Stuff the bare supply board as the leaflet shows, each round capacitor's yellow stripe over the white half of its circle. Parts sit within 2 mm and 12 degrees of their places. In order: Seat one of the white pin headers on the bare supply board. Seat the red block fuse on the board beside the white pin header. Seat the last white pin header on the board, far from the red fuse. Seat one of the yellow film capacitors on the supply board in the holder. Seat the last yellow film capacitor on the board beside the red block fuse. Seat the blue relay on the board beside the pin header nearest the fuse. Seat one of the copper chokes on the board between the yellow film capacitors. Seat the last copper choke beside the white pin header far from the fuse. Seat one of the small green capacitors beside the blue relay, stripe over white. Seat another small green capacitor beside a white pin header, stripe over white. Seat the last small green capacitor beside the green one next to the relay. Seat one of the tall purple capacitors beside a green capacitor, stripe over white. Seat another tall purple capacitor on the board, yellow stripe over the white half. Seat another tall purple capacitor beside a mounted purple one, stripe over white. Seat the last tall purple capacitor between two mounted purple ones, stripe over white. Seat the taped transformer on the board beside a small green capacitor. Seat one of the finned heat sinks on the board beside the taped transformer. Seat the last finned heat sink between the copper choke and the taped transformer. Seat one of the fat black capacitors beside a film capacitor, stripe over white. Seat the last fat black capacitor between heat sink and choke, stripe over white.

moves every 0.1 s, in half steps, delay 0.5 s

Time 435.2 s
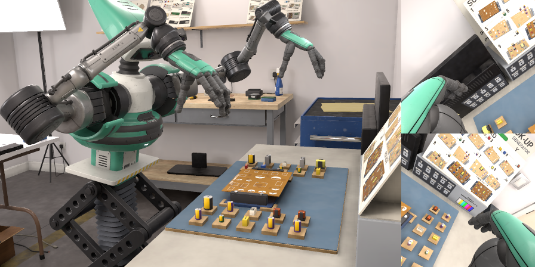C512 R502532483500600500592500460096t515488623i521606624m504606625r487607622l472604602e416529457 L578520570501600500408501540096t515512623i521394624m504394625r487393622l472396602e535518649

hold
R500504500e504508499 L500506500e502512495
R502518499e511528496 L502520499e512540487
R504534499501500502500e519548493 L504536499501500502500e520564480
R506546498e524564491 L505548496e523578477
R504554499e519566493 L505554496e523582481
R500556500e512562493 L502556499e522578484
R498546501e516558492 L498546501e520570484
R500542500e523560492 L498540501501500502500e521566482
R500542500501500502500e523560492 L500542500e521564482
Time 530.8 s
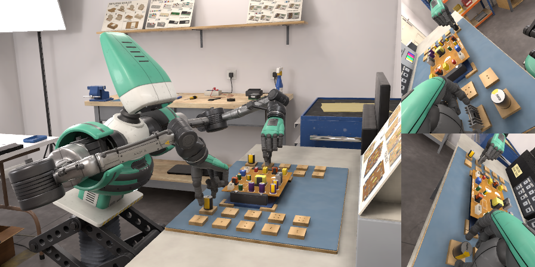C512 R504593505502600503560497580022t515520625i515573625m507543574r490540566l478539559e414566458 L559594605499600497536503593027t515482625i515424625m506456574r490460566l479461560e515574681

L500496500t501494499i501506499m500500498r500500499l500499499
L500482500t501489498i501510498m500500497r500500497l501500497
L499464496t501489498i501511498m500500497
L490448478t500488497i501512497m500500497r500500497l501499497
L481442454m500500497r500500497l501500497
L471454427m500500497l500500498
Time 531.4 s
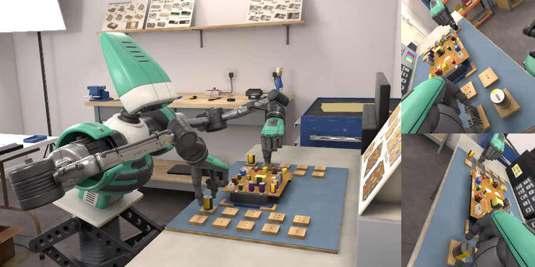C512 R504593505502600503560497580022t515520625i515573625m507543574r490540566l478539559e414566458 L559594605499600497536503593020t515477625i515429626m506456574r490460566l479461560e515574681

L464472409t501488498m500500497r500500497l500500498e527486458
L457488394e529488451
L454494387m500500497r500499497l500499498e530492442
L453500383e531494433
L453500383497498499500m500500497l500499498e529494428
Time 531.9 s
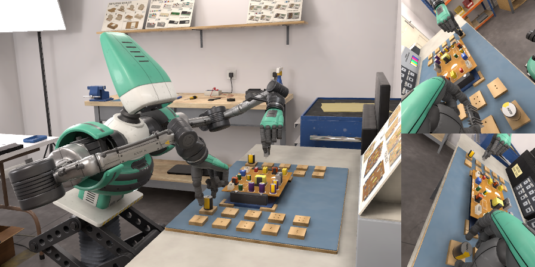C512 R504593505502600503560497580022t515520625i515573625m507543574r490540566l478539559e414566458 L557584600499600497536503593018t515476624i515430625m506456570r490460562l479460555e518572677

L453500383m500499498r499499499e525492423
L454498385e520488416
L456500391e515488414
L459502400m500499499r500499499l500499499e509490420
L469512420e504496441
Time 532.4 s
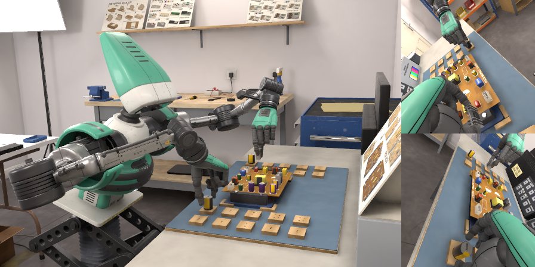C512 R504593505502600503560497580022t515520625i515573625m507543574r490540566l478539559e414566458 L546580571499600497536503593018t515476624i515431625m506456565r491459558l479460553e527569661

L479522444e502502459
L490524472
L497518492
hold
L501502502
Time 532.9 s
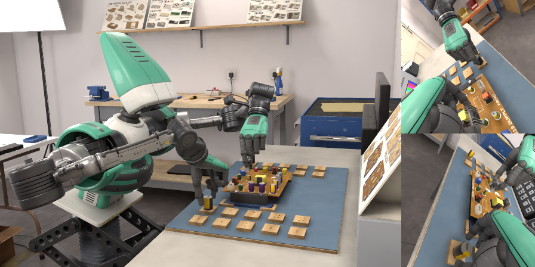C512 R504593505502600503560497580022t515520625i515573625m507543574r490540566l478539559e414566458 L534581541499600497535503594019t515476625i515431625m506455563r490458557l478459551e532566639

L500500500
hold
Rt500504500i500498500
R500502500t500506500i500496500 L500502500503502501500
R500506500502500499500t500506500i500495500 L500504500
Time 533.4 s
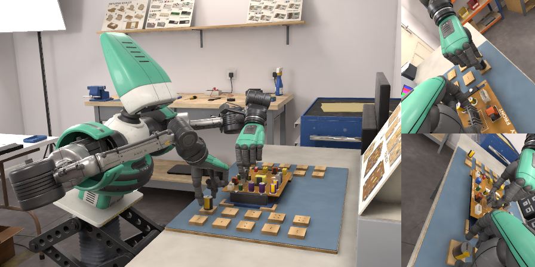C512 R504593505502600503560497580022t515520625i515573625m507543574r490540566l478539559e414566458 L531586533500600496535503594019t515476625i515431625m506454562r490458556l478458551e532567633

Rt500505500i500495500 L500506500
Rt500505500i500495500 L501506502
Rt500505500i500495500 L499508503
Rt499505500i500495500 L498508501
Rt500503499i501497499
Rt500507498i501493498m500500498r500500498l501500499
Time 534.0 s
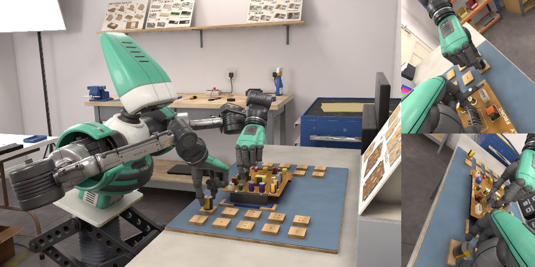C512 R504594505502600503560496580016t515526625i515569625m507543574r490540566l478539559e414566458 L532586533499600497536503593019t515476625i515431625m506454562r490458556l478458551e532567633

Rt502511496i502489496m500500497r500500497l501500497
Rt501512496m500500497
Rt501512497i501489497m500500497r500500497l501500497 Lt501491498i501508498r500499500
Rt501512497m500500497r500500497 L500502500t500497500i500503500r500499500
Rm500500497l500500498 Lt500501500i500499500r500501500
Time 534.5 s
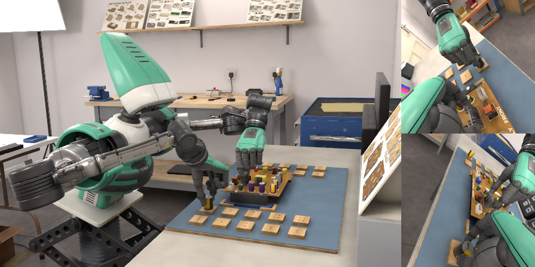C512 R504594505502600503560496580010t515529625i515565626m507543574r490540566l478539559e414566458 L531588533499600498536503593019t515476625i515431625m506454562r490458556l478458551e533568633

Rm500500497r500500497l500500498 L500502500t500501500i500499500r500501500
L500498500t500502500i500498500
Ri502488497m500500497r500501497l500501498 L498488501t500502500i500498500
R498496501 L498474501t500503500i500497500
R498482501m500500497r500501498l500501498 L500466500t500503500m500501503r500501502l500501502
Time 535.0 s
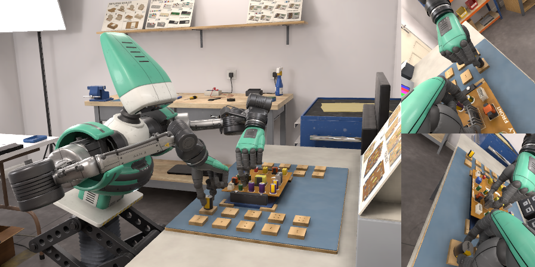C512 R504594505502600503560496580009t515530624i515565625m507544570r490540562l479540556e414566458 L532588533499600497536503593020t515477625i515430625m506454562r490457556l478458551e533568633

R501464504 L499464504m500501506r500501504l501502505
R515448518 L503476525500506500500t500501500l500501504
R533438537m500501499r500501499l500501499e552468502 L510492550500514500500m500500506r500501506l501502504e500502534
R551432558e576456509 L516500579500524500500m500500505l500501504e498510554
R565434572 L520500601500530500500m500501505r500500504l501501504e495516563
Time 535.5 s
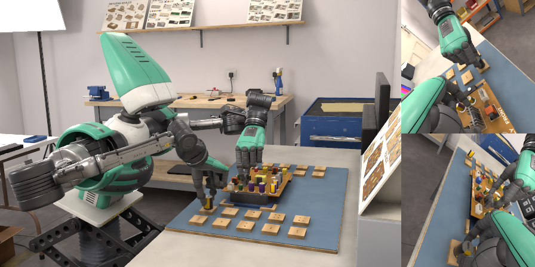C512 R504594505502600503560496580009t515530624i515565625m507544565r490541558l479540553e414566458 L531586533499600497536503593024t515480625i515427625m506454562r490458556l478458551e532568633

R573458584r499502499 L523500615500534500500m500500502r500500502l500500502e492518567
R577486589 L522500624500536500500m500500502r500500502l500500502e487516571
R580500590 L523500626503536501500m500500501l500500501e484514568
R580502590 L523500626503538501500e482510562
R574518586 L523500628500538500500
